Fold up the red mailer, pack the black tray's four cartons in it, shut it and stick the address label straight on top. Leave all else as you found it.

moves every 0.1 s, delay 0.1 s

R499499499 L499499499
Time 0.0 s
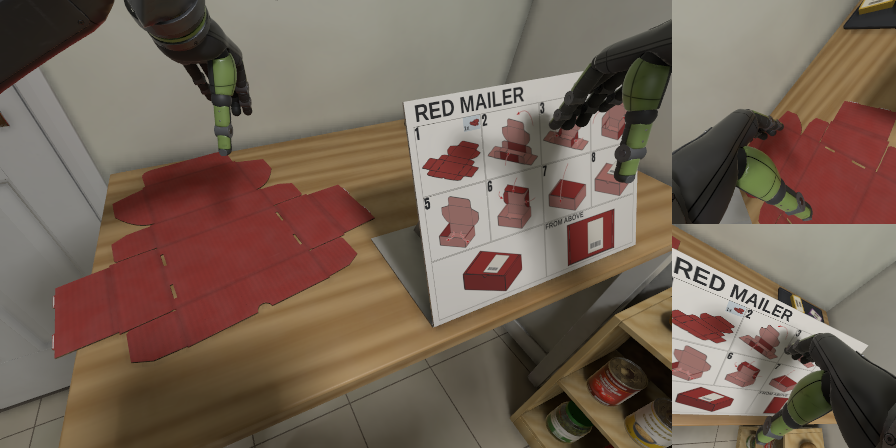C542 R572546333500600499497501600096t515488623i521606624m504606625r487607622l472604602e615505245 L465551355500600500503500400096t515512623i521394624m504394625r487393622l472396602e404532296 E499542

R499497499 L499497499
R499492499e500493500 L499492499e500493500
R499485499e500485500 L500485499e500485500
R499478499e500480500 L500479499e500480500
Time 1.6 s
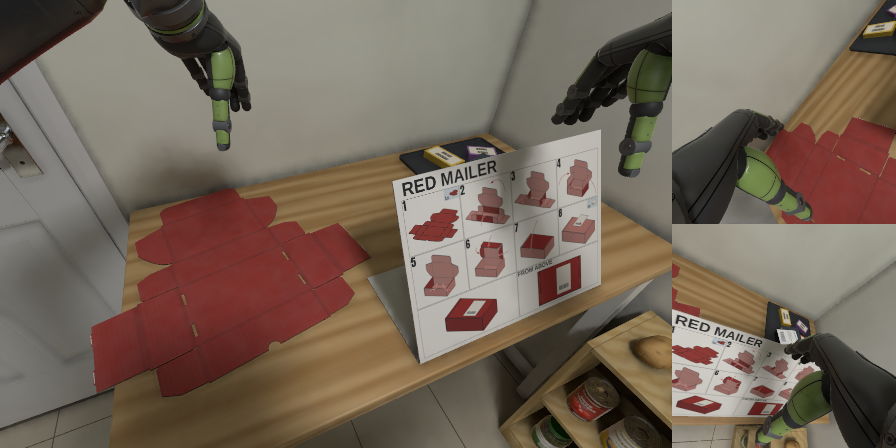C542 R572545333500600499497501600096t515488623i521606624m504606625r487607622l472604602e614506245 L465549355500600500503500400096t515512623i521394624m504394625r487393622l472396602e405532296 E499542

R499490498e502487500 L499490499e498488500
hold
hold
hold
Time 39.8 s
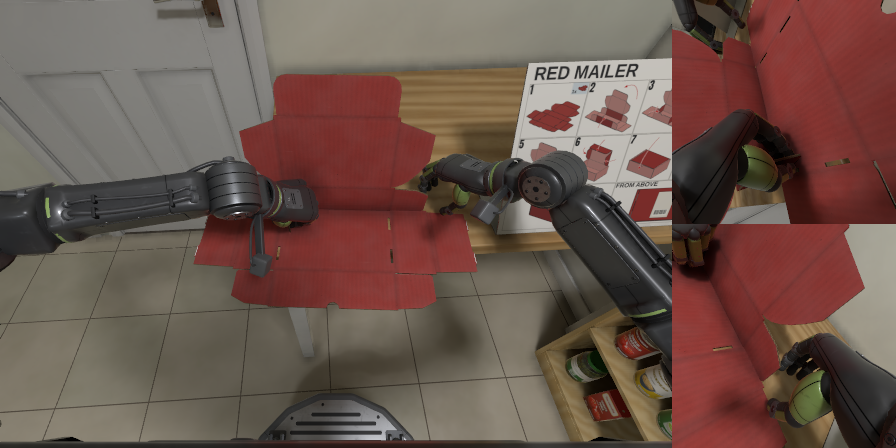C554 R549625353486598517439478576040t515520624i521574626m504576625r487576622l473578609e609601266 L477631344470588538407483467000t514464624i522451622m505449623r490457556l478458551e398573296 E500554

R497500489500481500500t500495500i500504500m500503500r500504500l500504500
R498501490500481501500
R497502491501481502500t500496500i500503500m500502500r500503500l500502500
R497502490501481502500
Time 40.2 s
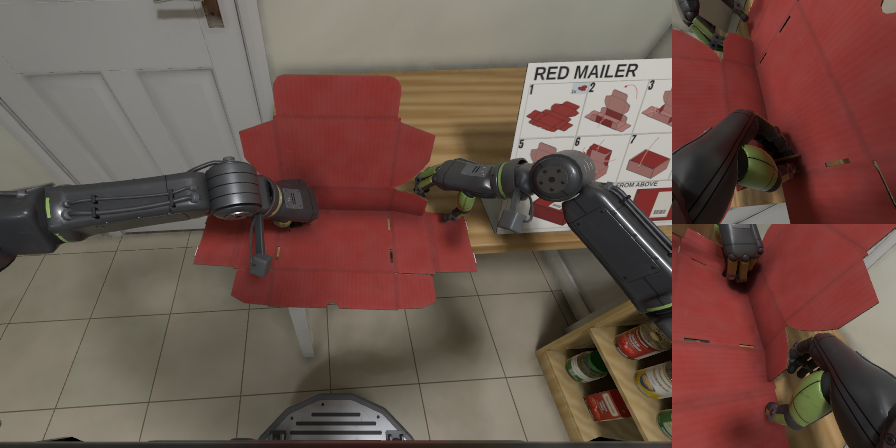C554 R547626348481597513421477556049t515515624i521579625m504579625r487580622l473582609e611598266 L477631344470588538407483467000t514464624i522451622m505449623r490457556l478458551e398573297 E500554

R497502489501481502500t500497500i500504500m500503500r500503500l500503500
R495502486501481501500
R493501484501481500500t500498500i501503500
R485501484500482500500m500501500
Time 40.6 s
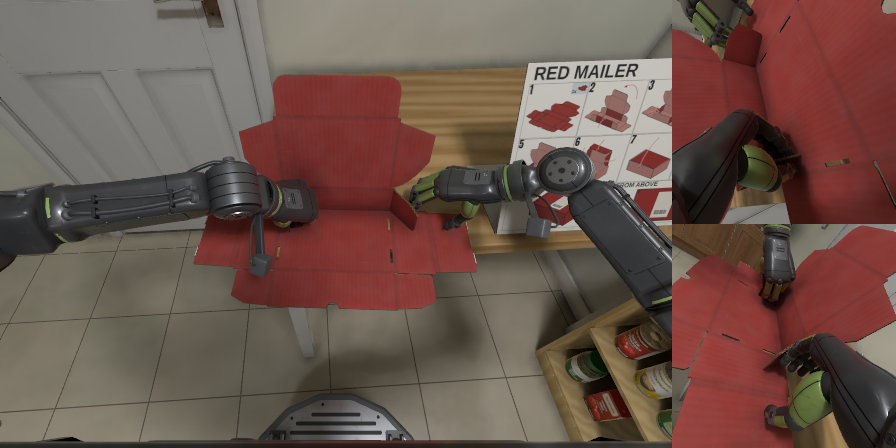C554 R546627342475597509409474531056t515512624i520583625m504582625r487583622l473585609e611598267 L477631344470588538407483467000t514464624i522451622m505449623r490457556l478458551e398573296 E500554

R476501487499484500500
R468500494500489500500
R463499500500494500500i500499500
R463499506
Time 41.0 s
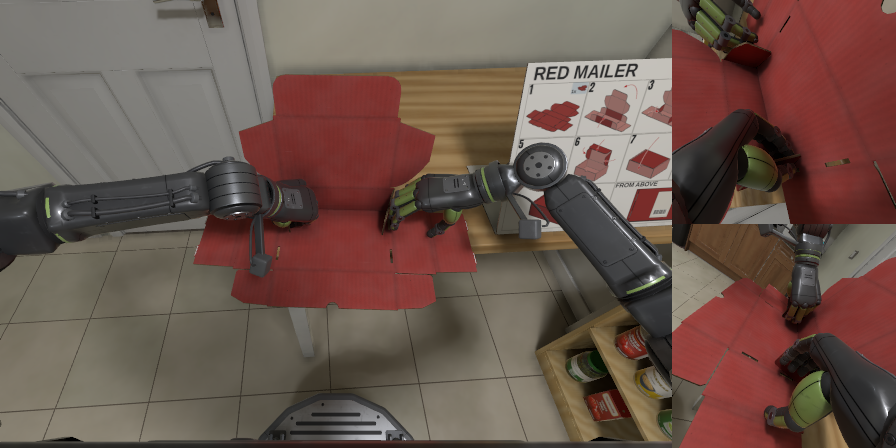C554 R535627338474596504404473512057t515511624i521584625m504582625r487582622l473585609e607600272 L477631344470588538407483467000t514464624i522451622m505449623r490457556l478458551e397573296 E500554

R468500509
R480500508l498503500
R496499504
R515500499
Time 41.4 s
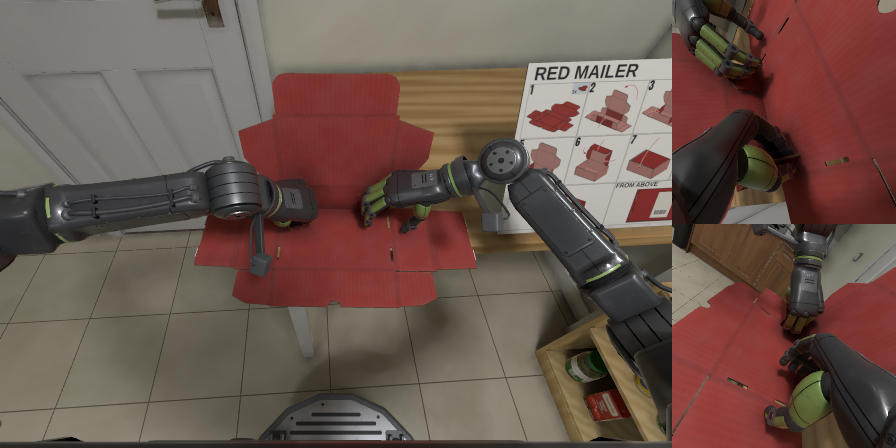C554 R524627340474596503404473511057t515511624i521583625m504583625r487583622l474585609e600602278 L477631345470588538407483467000t513464624i522451622m505449623r490457556l478458551e398573296 E500554

R531500496
R538500493
R538500489
R537500483
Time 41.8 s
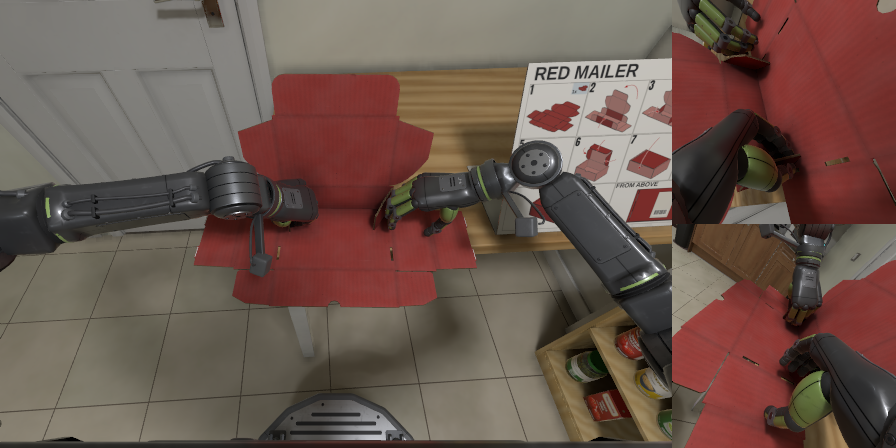C554 R537627337473596503404473511057t515511624i521583625m504583625r487583622l472586609e606600273 L477631345470588538407483467000t514464624i522451622m505449623r490457556l478458551e398573296 E500554

R533499478500500500500l500499500
R511491476501504505500
R487484475502509510500
R476483474503511512500
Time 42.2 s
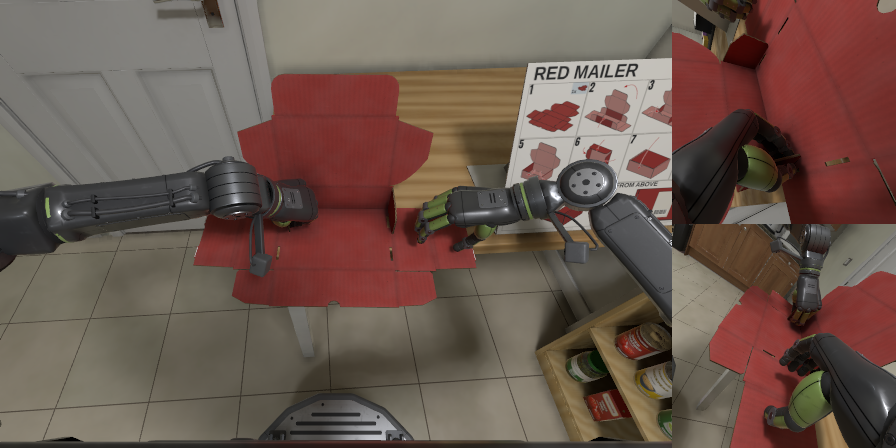C554 R546624327468595506406468515057t515511624i521583626m504583625r487583622l472585609e615597261 L477631345470588538407482467000t514464624i522451622m505449623r490457556l478458551e397573296 E500554

R474486474503511513500
R473491475503511514500
R473494474503511513500
R471498472503511511500
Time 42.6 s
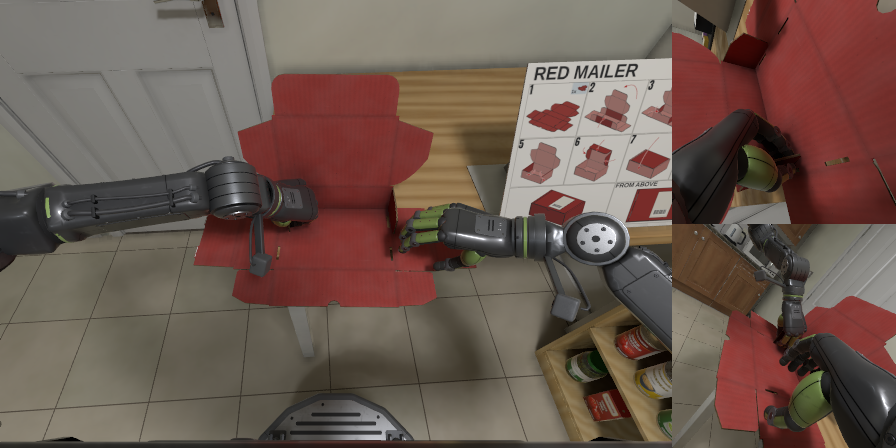C554 R535618316452586518419449528057t515511624i521583626m504583625r487583622l472585609e619598245 L477631345470588538407483467000t514464624i522451622m505449623r490457556l478458551e398573297 E500554

R469503470503511510500
R467509469503511508500
R467515470504510507500
R468521479504509507500
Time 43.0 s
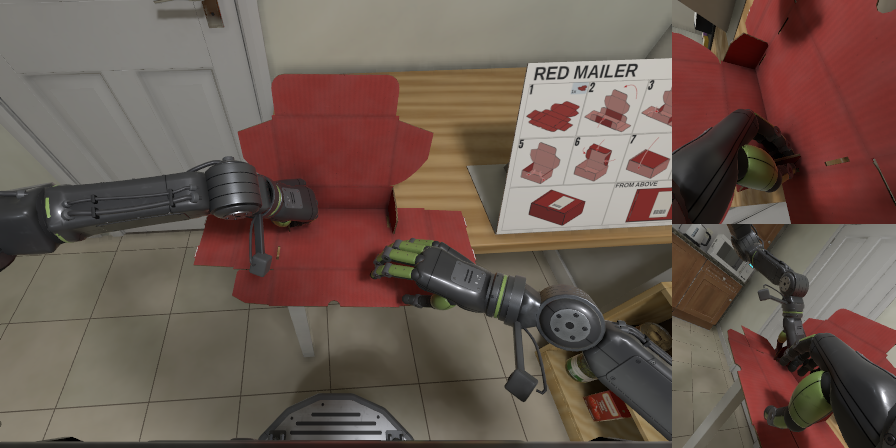C554 R521620303445578531432437538057t515511624i521583626m504583625r487583622l472585609e616601229 L477631345470588538407483467000t514464624i522451622m505449623r490457556l478458551e398573297 E500554

R470527491503508506500
R474527503502505504500
R477522512501502501500
R481513521499501499500
